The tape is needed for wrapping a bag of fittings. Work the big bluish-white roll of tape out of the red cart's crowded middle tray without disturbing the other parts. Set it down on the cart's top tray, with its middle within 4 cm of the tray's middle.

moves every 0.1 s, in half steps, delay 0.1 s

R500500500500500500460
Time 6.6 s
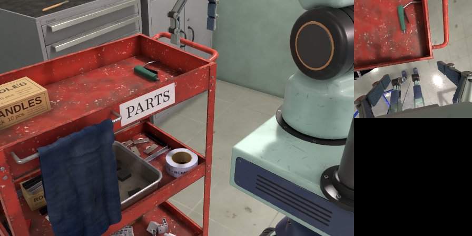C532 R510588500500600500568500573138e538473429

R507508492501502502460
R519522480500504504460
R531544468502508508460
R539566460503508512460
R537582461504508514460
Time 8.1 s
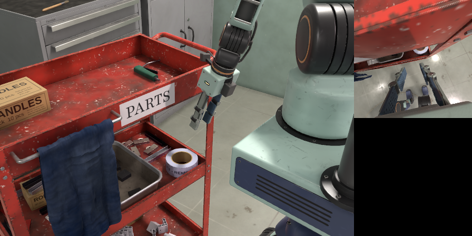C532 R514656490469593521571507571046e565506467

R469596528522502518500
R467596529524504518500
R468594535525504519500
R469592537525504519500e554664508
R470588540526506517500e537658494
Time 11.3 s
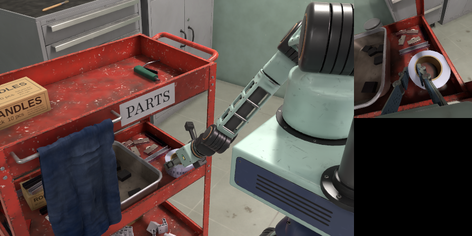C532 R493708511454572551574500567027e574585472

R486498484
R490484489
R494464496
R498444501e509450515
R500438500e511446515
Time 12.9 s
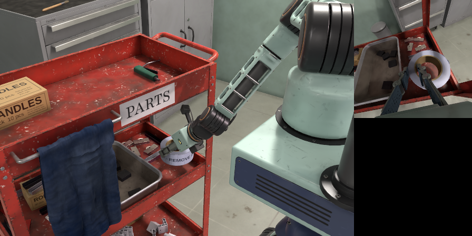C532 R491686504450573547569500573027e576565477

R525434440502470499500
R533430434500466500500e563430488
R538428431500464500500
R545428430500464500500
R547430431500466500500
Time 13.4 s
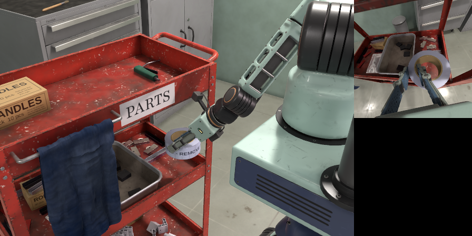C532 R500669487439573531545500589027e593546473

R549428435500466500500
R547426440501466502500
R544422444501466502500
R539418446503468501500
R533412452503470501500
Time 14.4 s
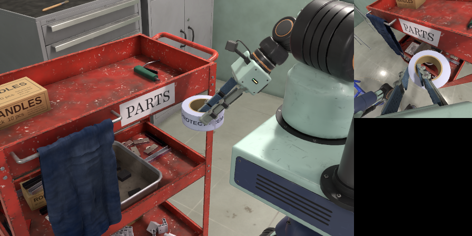C532 R517618459432573490486500599026e628517436

R481400483499476503500
R467404491502476504500
R448412502502478504500
R432426510499482503500
R415444522499484503500
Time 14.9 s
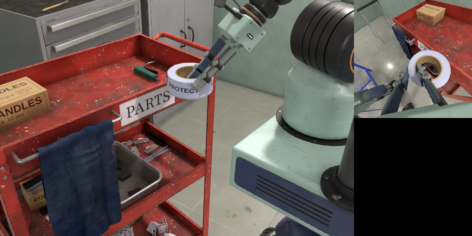C532 R506597458435573477468501595026e623510438

R406462531500488504500
R403480534502492504500
R402492537501494502500
R403504539501496502500
R402512541503498501500
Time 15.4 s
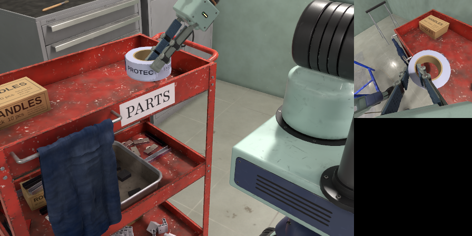C532 R480592468437572470459502591026e601512459

R405518542503498501500
R407522542503498501500
R409532541
R412540539504500500500
R420552537
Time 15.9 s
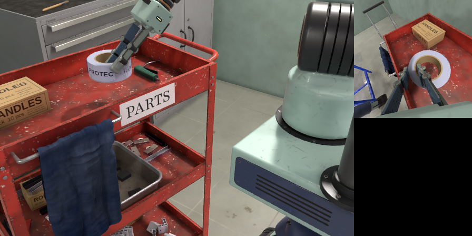C532 R451601479439572469456501590026e575521472

R428564534
R445578528
R463582520e458562518
R484566512503502501500e479552512
R496548506e492532506
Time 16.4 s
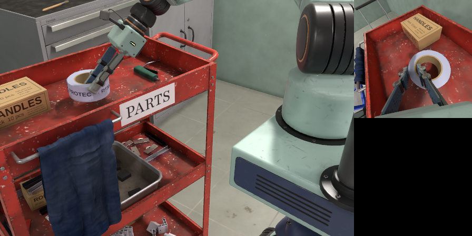C532 R440619484438572469456501590026e560536478

R502530504
R500516500
R502510499
hold
hold
hold
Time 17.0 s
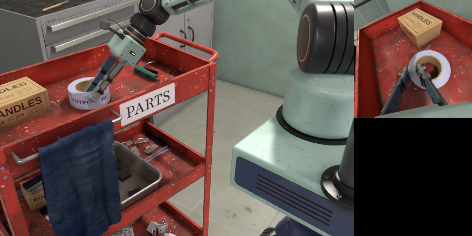C532 R440622485438572470457501590026e559538478

R500502500500500500500
hold
hold
R500500500
R500500500500500500531
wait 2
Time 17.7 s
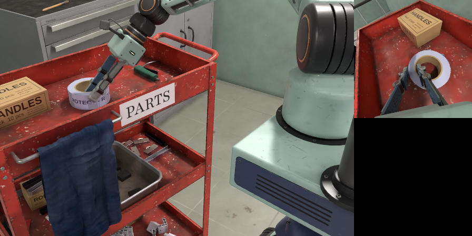C532 R440622485438572469457501590031e559539479

hold
hold
hold
R503498501
R513490505503498501500
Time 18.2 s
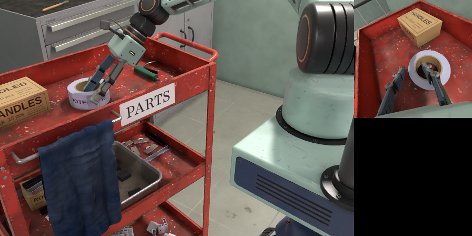C532 R440622485438572469457501590058e560538478

R525474510
R540448519
R549430524
R551428525
R543434522
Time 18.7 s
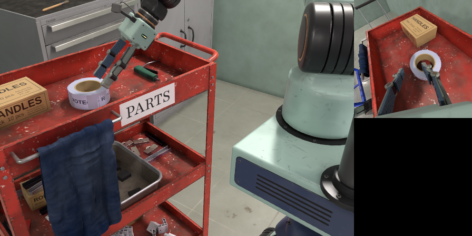C532 R452606490438572470456499590058e570530476

R532450516
R520468510
R509486505
hold
hold
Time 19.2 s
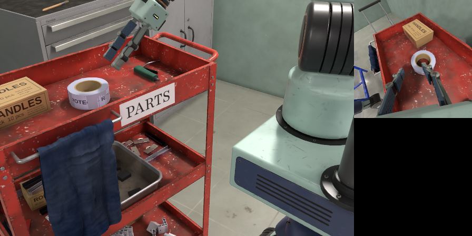C532 R456600492438572470456500590058e574526474

R501500502
hold
R500500500
hold
hold
hold
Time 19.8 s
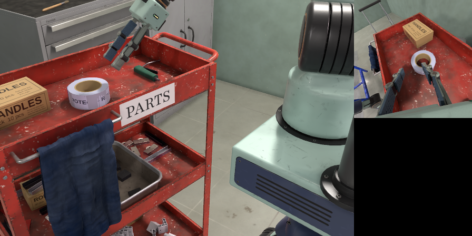C532 R456600492438572470456500590058e574526474

hold
hold
hold
hold
hold
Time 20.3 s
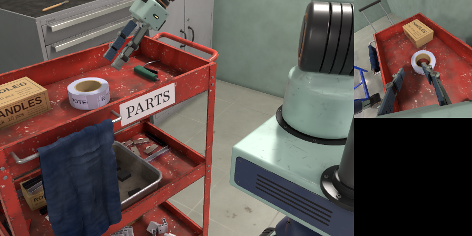C532 R456600492438572470456500590058e574526474

done
